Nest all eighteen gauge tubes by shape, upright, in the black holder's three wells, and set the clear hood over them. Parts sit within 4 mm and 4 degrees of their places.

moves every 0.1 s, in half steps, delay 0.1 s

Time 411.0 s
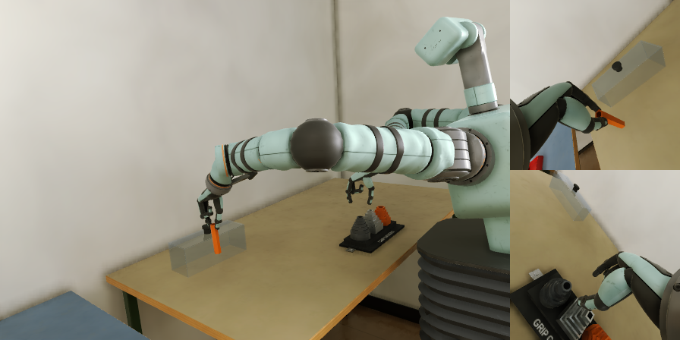C511 R576589553498600498413499549034t513507605i513571606m505536557e632538606 L470581498503600502577499437004t513473605i513449606m506463553e527523422

R537486599501490498500m500501503 L594476558501524494500
R540494598501488498500m500501502 L594480558501524494500
R541496597503488499500 L593484555501524494500
R542498597503488499500m500500501 L593486555501524494500
R544498598501488498500 L596490559502526492500
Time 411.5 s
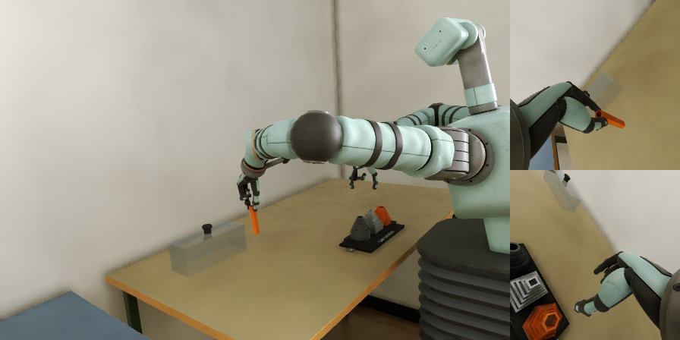C511 R587587581499600499408499539041t513503604i513575605m505537562e666536616 L495576514508600501561496421004t513473605i513449606m506463553e527520424

R546498595501488498500 L594492558502526492500
R548496596502488501500 L593492557501524494500
R550496595502488501500 L593496557501524494500
R550498590501490498500 L595498556501526494500e488498558
R542498575501492498500 L595496556500526496500
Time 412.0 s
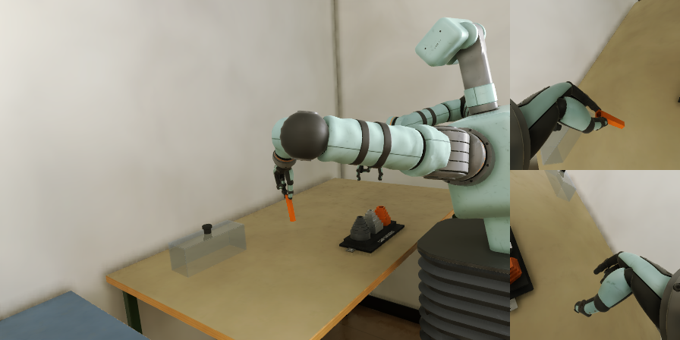C511 R600587608499600499404500528041t513503604i513575605m505537562e693530613 L521575530513599499540493409004t513473605i513449606m506463553e523521434

R533496556503492499500 L592496554498524495500
R519498529 L592498554499524493500
L593498557501524494500
R501496498 L591498556500524496500
L592496554500524496500
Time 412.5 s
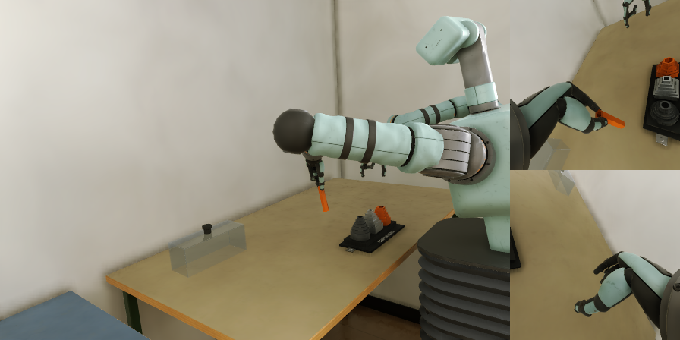C511 R605587618500600500403500524041t513503604i513575605m505537562e700527610 L547575547517598494517491402004t513473605i513449606m506463553e521520454

L592496554500522496500
L593496555498522495500
L593498555498522495500e526500590
L592498554500522496500e531504585
L590496553500522496500
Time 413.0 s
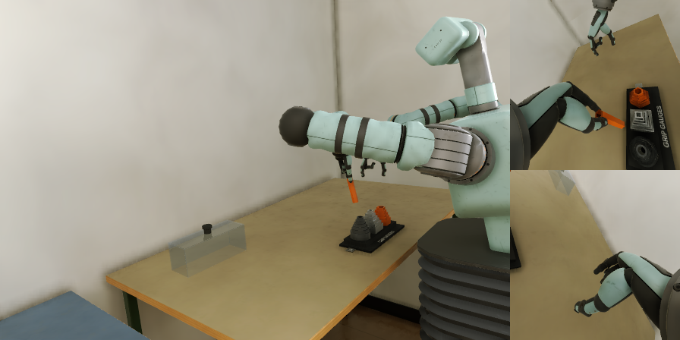C511 R605587618500600500403500524041t513503604i513575605m505537562e700527610 L573575563519597487495488401004t513473605i513449606m506463553e525521479

L588496553500520496500
L575502542499516497500
L556506531501512498500
L533510520
L514512507503502499500
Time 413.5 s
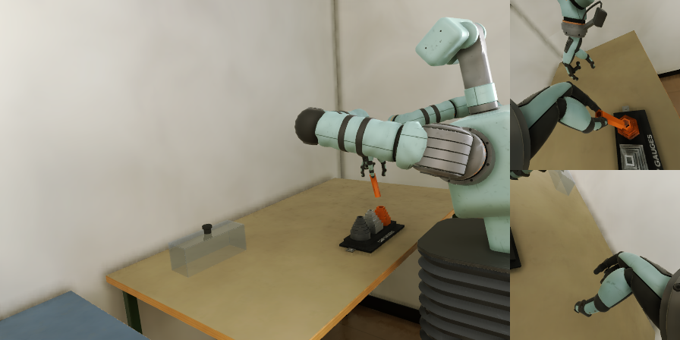C511 R606587619500600500403500524041t513503604i513575605m505537562e700527610 L593576575519597482479486403004t513473605i513449606m506463553e536523499

L506512501501502498500
L503510499
L501510498
L499510497
hold
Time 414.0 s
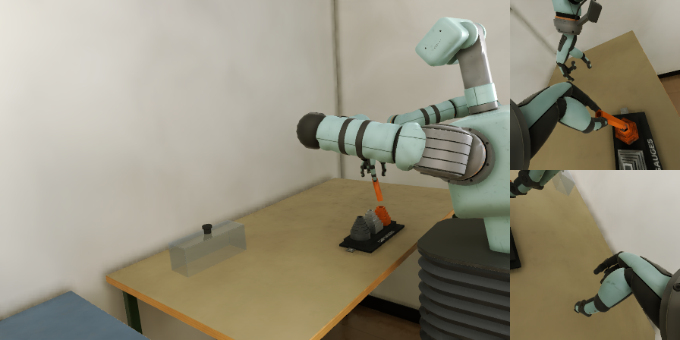C511 R605586618500600500403500524041t513503604i513575605m505537562e700527610 L594580576519596482478487403004t513473605i513449606m506463553e537527502

L500500496
hold
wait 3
R500498496
R498498495 L498498495
R498496495 L496498494
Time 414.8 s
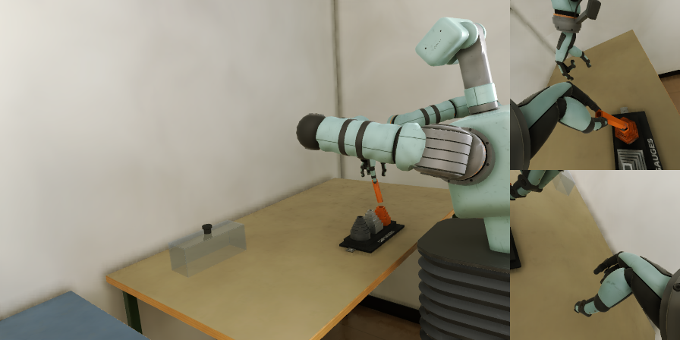C511 R605587618500600500403500524041t513503604i513575605m505537562e700527610 L594581576519597482478487403004t513473605i513449606m506463553e537527501

hold
hold
hold
L503504495503498499500
L502512492504498497500
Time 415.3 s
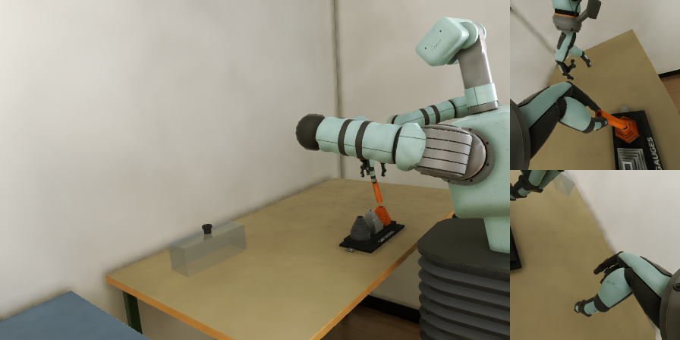C511 R605587618500600500403500524041t513503604i513575605m505537562e700527610 L594581576519597483478487403004t513473605i513449606m506463553e537527501

L500510491
L500504496
L501502498
L502502496
L499502497
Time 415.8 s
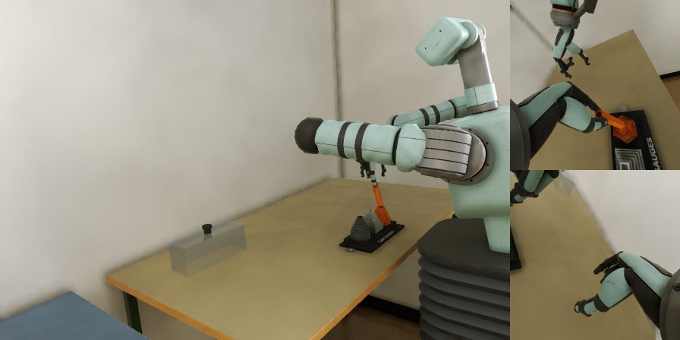C511 R605587618500600500403500524041t513503604i513575605m505537562e700527610 L594584575521597484479488403004t513473605i513449606m506463553e536529500

L496502500
L498502499502500501500
L502502496504500502500
L510500489510500511500
L517496482519500520500
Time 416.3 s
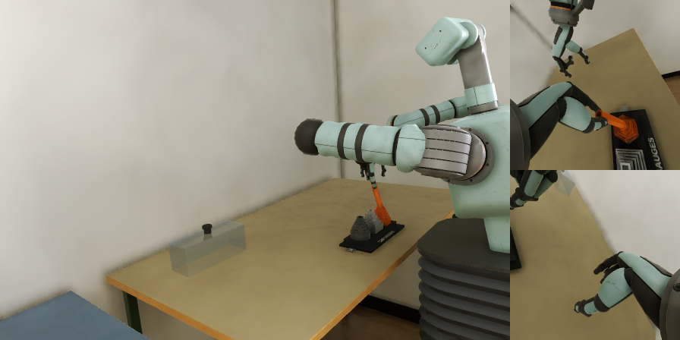C511 R605587618500600500403500524041t513503604i513575605m505537562e700527610 L594585575519597486479490403004t513473605i513449606m506463553e535530500

L522494477522500524500
L521496479520500523500
L513496486513500515500
hold
hold
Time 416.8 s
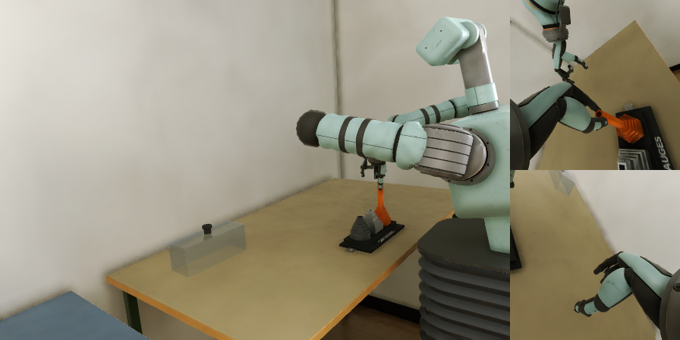C511 R605587618500600500403500524041t513503604i513575605m505537562e700527610 L598585572501600502480502402004t513473605i513449606m506463553e537525501

hold
L501512498
L502528496
L500540496
L499546497
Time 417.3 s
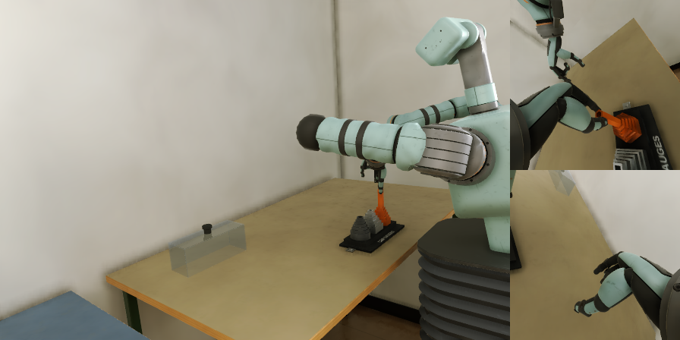C511 R605587618500600500403500524041t513503604i513575605m505537562e700527610 L598590572501600502479502402004t513473605i513449606m506463553e537528501

L500544500502498501500
L500536500e504526506
L499524497
L500514496
hold
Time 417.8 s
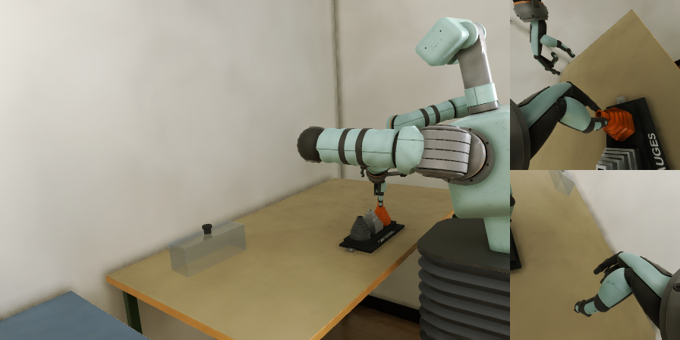C511 R605587618500600500403500524041t513503604i513575605m505537562e700527610 L597600572501600502480502402004t513473605i513449606m506463553e537536503

hold
L501498498
hold
Lt500493498i501507498m500499500
Lt500498499i500503499m500499500
L499498497t500501500i500499500m500501500
Lt500501500i500499500m500501500
